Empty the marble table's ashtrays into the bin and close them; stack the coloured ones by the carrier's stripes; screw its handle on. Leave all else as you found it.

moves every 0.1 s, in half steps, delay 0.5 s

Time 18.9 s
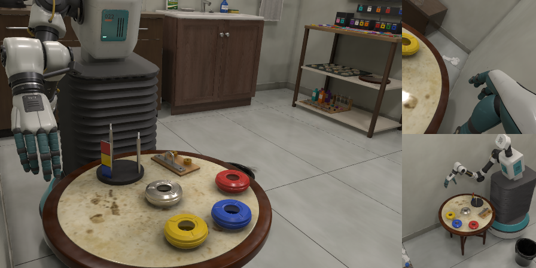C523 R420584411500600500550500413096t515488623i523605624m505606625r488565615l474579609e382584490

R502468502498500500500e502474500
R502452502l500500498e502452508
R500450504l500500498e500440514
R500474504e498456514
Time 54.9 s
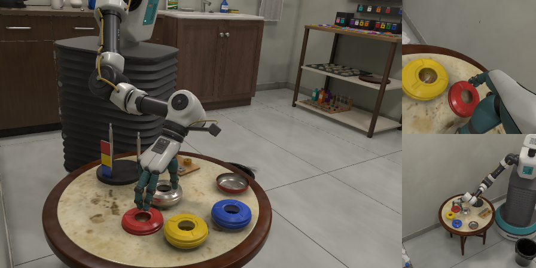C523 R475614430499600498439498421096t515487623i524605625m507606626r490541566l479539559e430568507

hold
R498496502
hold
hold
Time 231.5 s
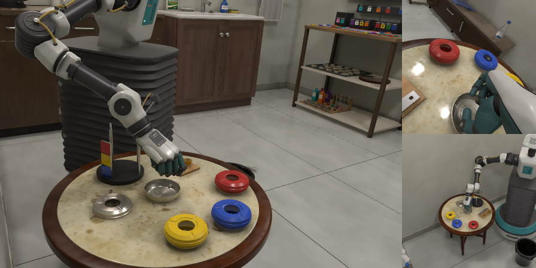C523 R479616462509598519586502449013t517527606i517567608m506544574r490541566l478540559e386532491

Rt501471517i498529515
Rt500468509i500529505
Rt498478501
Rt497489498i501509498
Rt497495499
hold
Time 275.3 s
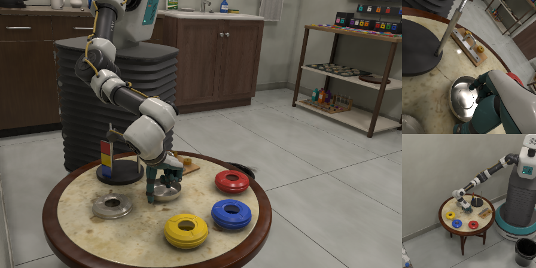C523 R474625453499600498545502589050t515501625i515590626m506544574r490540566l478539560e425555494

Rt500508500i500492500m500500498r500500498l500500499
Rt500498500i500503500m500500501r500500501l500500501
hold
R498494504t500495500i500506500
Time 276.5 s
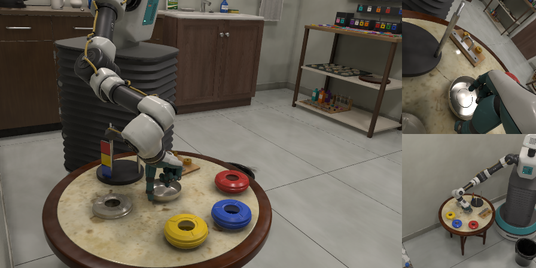C523 R474623452499600500545501589043t515507625i515587626m506544574r490540566l479539560e424553493

hold
hold
Rt500498500i500502500
Rt500493500i500508500
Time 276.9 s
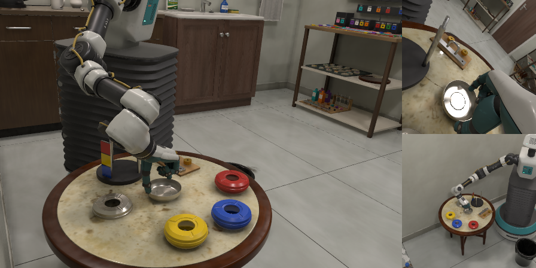C523 R473617452507599508561489578044t515507625i515587626m506544574r490540566l479539560e416549491

Rt500487500i500514499
R498494502t500484499i500515498
Rt500488498i500510498
hold
hold
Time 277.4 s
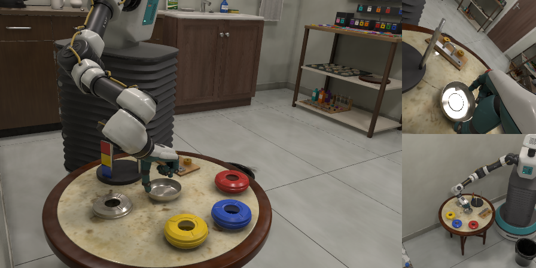C523 R474616452509599509563487577044t515506625i515588626m506544574r490540566l479539560e415548490

hold
R504498516500504498500t500504501i500496501
R510500528502508496500t500511501i500489501
R512502534504508496500t500513501i500489501
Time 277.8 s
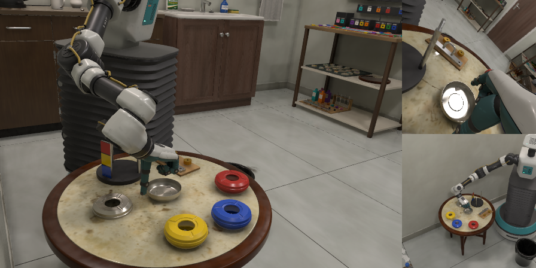C523 R473616452509599509563487577070t515489623i515605624m506544574r490540566l479539560e415548490

R512502534504508496500t500512498i500487495
R514502534504510496500t500510493i500487488
R514502534504510496500t500512486i501486483
R514502534506510496500t500511484i501490487
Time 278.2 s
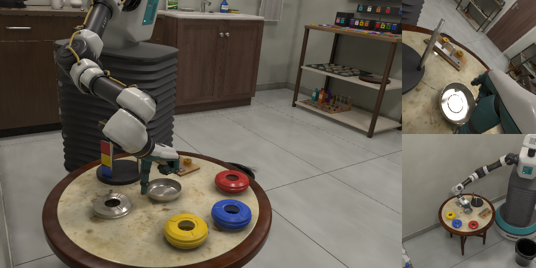C523 R474617454509599510564487575068t515490624i515603625m506544574r490540566l479539560e414548490

R512502534506508496500t500505491i501497493
R512502532504508496500t500502497i500501500
R510502528502506496500t500504498i500498499m500500499r500500499l500500499
R506498518502504498500t501504498i500498500m500500501r499500500l501500500
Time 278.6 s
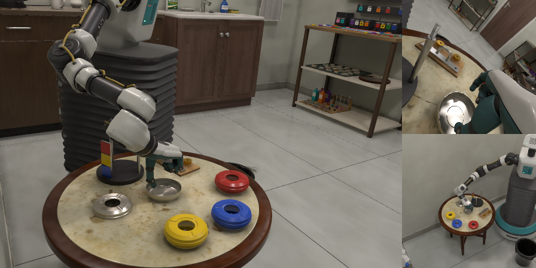C523 R477618460512599512568483571045t515505622i515586621m506544574r490540566l479539560e408548491

Rt500504499i500495498m500500499r500500499l500500499
Rt500501499i500499500m500500501r500500501l501500500
Rt500500499i500501500
hold
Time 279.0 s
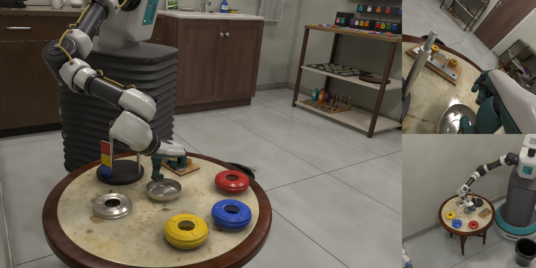C523 R480619466516598514572479566031t516514609i516578608m506544574r490540566l479539560e404549493

Ri500501500
hold
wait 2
R498512502
R498526502
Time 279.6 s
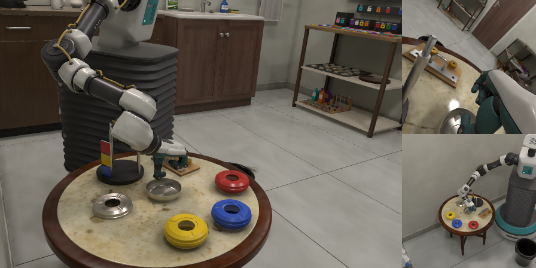C523 R481619468517597515573478565027t516518606i516576607m506544575r490540566l479539559e403549493

R498536504
R500532502
R500524502
R498514502
R498506504
hold
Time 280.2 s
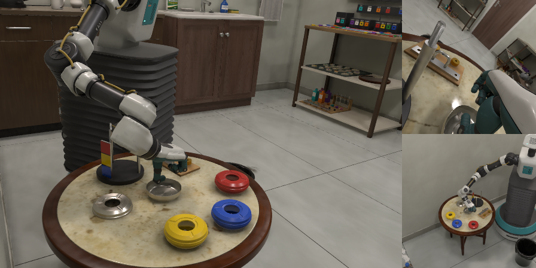C523 R481623468517597515573478565027t516518606i516576607m506544575r490540566l479539559e404551494

hold
hold
hold
hold
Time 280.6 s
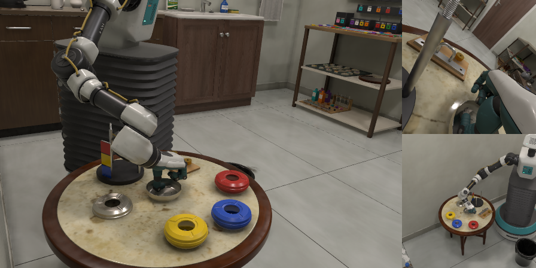C523 R481629468517597515573478565027t516518606i516576607m506544575r490540566l479539559e408555496

R498496500
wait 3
R502496502
R504498504
R504498504
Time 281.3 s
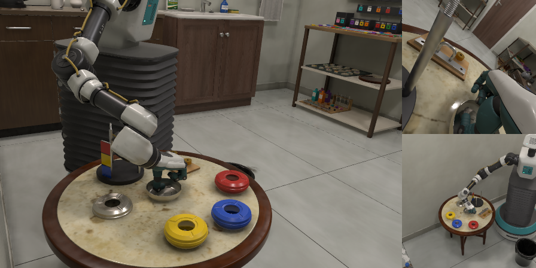C523 R481629468517597515573478565027t516518606i516576607m506544575r490540566l479539559e408555497

R504496504
R504496504
R504496506
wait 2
R500496502
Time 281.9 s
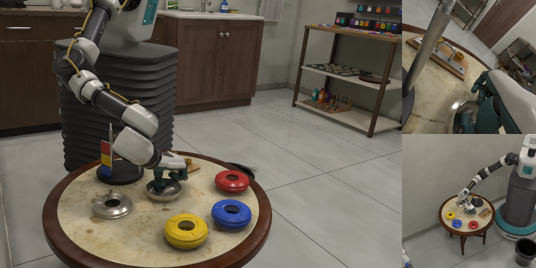C523 R482629468516598515573478565027t516518606i516576607m506544575r490540566l479539559e409556497

hold
Rt500500501
hold
R500496502
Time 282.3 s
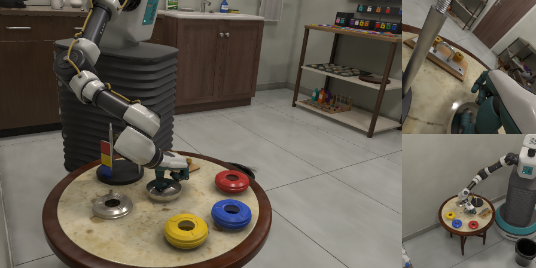C523 R483629469517597515573478565027t516518606i516576607m506544575r490540566l479539559e409556497

R504498500
R506498500
R506498500
R506496500
R506496500
R506496500t500500499
R504498500
R504498502
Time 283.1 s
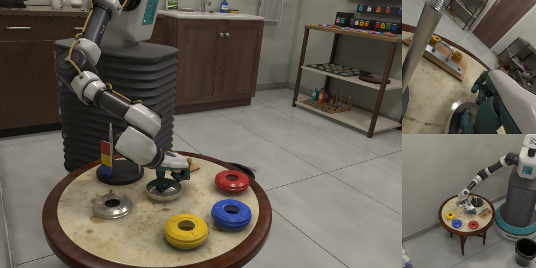C523 R483629469516598515573478565027t516518607i516576607m506544575r490540566l479539559e410557497

R502496502
hold
Rt499499500
hold
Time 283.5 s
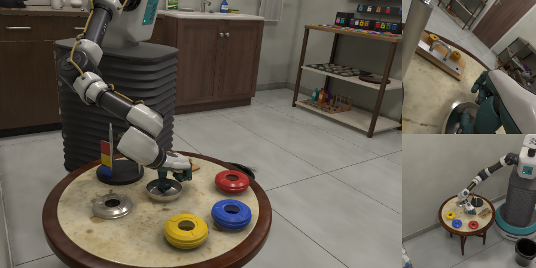C523 R485629468516598515573478565027t516518607i516576607m506544575r490540566l479539559e412557497

R498494500
R496490496
R494482494
R494468494
R492456492498500502500t500501500
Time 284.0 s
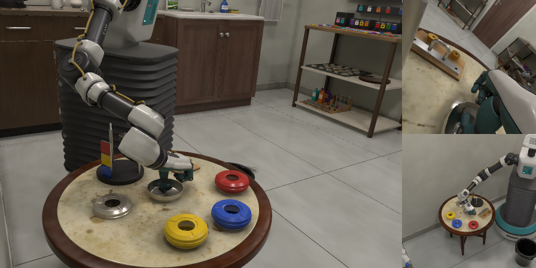C523 R485629468516598515573478565027t516518606i516576607m506544575r490540567l479539559e413558498

R486452484494496506500
R480456474490494510500
R478460466486492514500
R476466466486490514500
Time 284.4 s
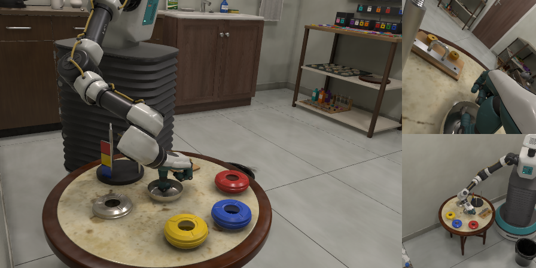C523 R485627467516597515573478565027t516517606i516576607m506544575r490540567l479539559e412557497

R478470470488492512500
R482476478490494510500
R490484488
hold
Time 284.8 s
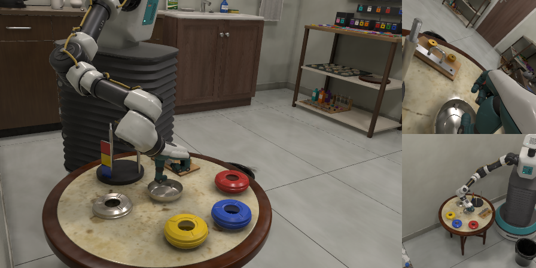C523 R481619462511599510572485568026t516518606i516576607m506544575r490540567l479539559e408551493

hold
hold
hold
Rt501499500i500500501
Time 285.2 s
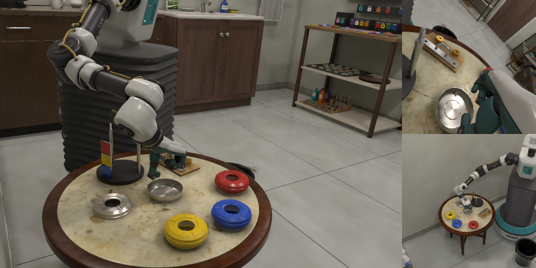C523 R477614456503600503569496572026t516518606i516576607m506544575r490540567l479539559e408547491

Rt501497506i499504508
Rt503488514i498515515
Rt501479517i499524515
Rt496474511i500523508
Rt498481504
Rt499490499i501505499
Rt500496499
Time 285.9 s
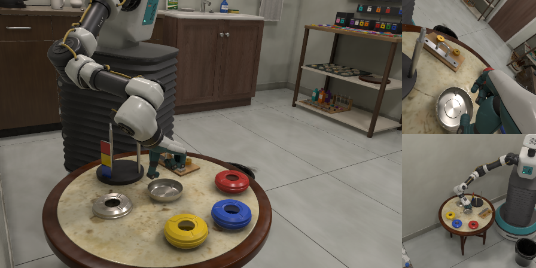C523 R477614456502600503569497572030t517516609i516579612m506544575r490540567l479539559e408547490

Ri500501500
hold
R498496502500498500500t500510501i500489502
R498500500498490500500t500508502i500486503m500500499r500500499
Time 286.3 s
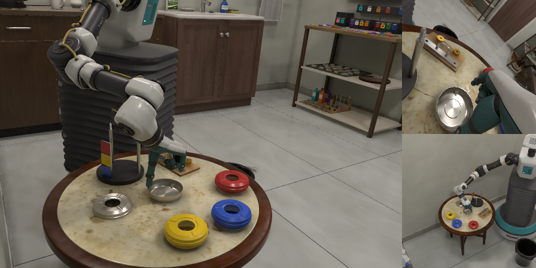C523 R477614456502600503569497572070t515489624i515605624m506544575r490540567l479539559e408547490

R498504500498484502500t500504501i500495501
R498504500498482502500t500504500i500498500
R496504498498482502500t500519502i500484501m500500498r500500498l500500499
R496504498498482502500t500504500i500498500m500500501r500500501l499500500
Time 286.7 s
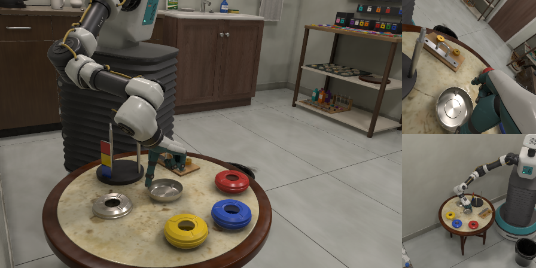C523 R477614456502600503569497572072t515488623i515606624m506544575r490540567l479539559e408547490

R496504500498482502500t500507501i500493501m499500500r500501500
R496504500498484500500t500493499i500508499m500500501r500500501l500500501
R496504500498484500500t500496499i500505499
R498502500498486502500
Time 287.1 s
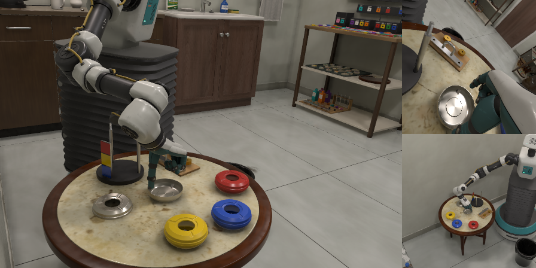C523 R477615455501600502561498579058t515497625i515595626m506544574r490540566l479539559e413549491

R498500502498488502500
hold
hold
R498508500
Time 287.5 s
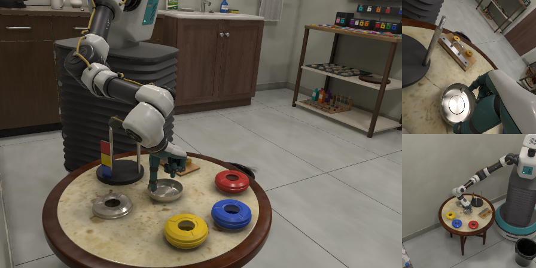C523 R476617454501600501550499586049t515503626i515590626m506544574r490540566l478539559e419552492

R498520500
R500526502
R498524502
R498516502
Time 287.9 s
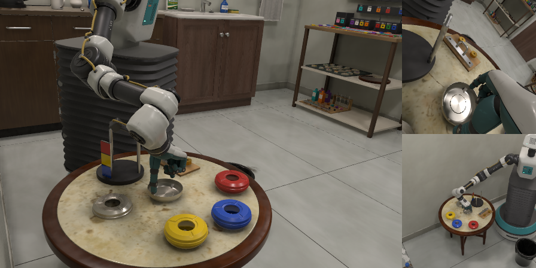C523 R476618454500600500544500590054t515500625i515594626m506544574r490540566l479539560e423553493

R498510504
hold
hold
hold
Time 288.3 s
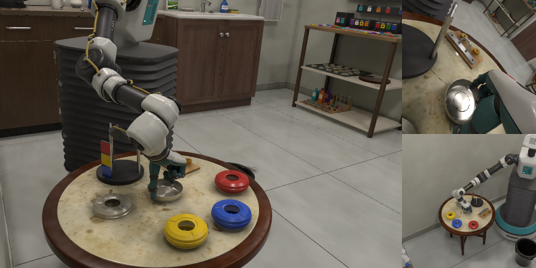C523 R476623454500600500545500590054t515500625i515594626m506544574r490540566l479539560e426554494

R498496500t500504500i500496500
R498498498
R496498500t500504500i500496500
R496498500i500498500
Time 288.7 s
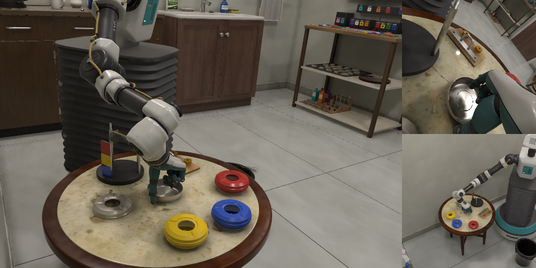C523 R476625454500600500544500590054t515500625i515594626m506544574r490540566l479539560e428555495

R496496500t500508500i500492500m500500498r500500498l500500498
R498496500t500503500i500497500m499500500r500500499l501500500
Rt500510500i500490500m500500498r500501498l500501498
R498494502t500497500i500503500m500500501r500500501l500500501
Ri500504500l500500501
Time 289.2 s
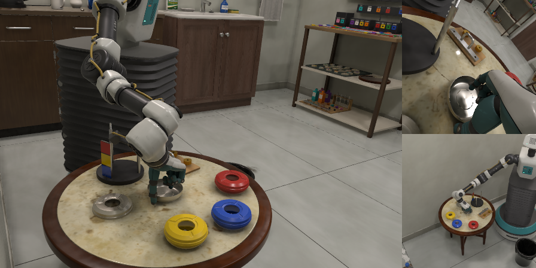C523 R476626453500600500545500590049t515503625i515591625m506544574r490540566l479539560e429554495

Rt500494500m500500502
hold
hold
hold
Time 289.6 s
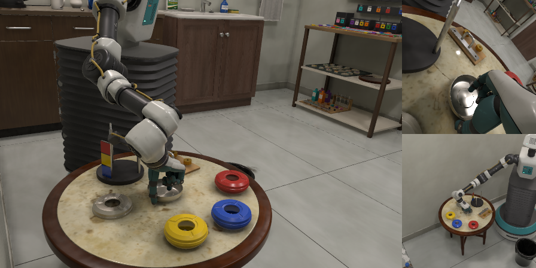C523 R475626452500600500545500590041t515509625i515585626m506544573r490540565l479539559e430554494

hold
R498494504
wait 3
R498488504t500495500i500506500
R500482506
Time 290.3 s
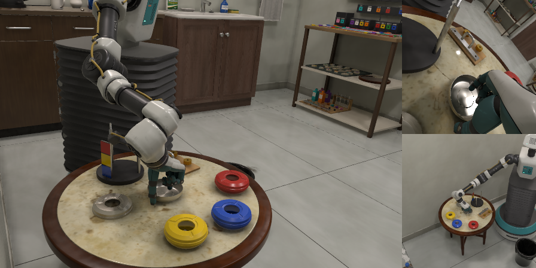C523 R475626452500600500544500590046t515505625i515589626m506544574r490540566l479539560e430554494

R502482510
R502488514
R502492512
hold
hold
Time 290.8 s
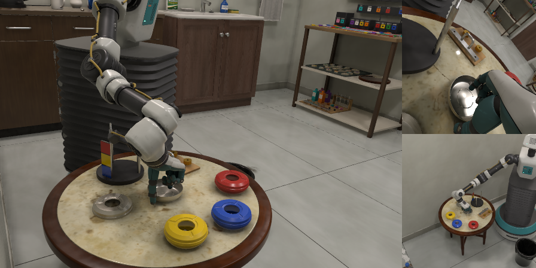C523 R475625452500600500545500590048t515504625i515590626m506544574r490540566l479539560e429554494

hold
R500500502
R500504504
R498508504
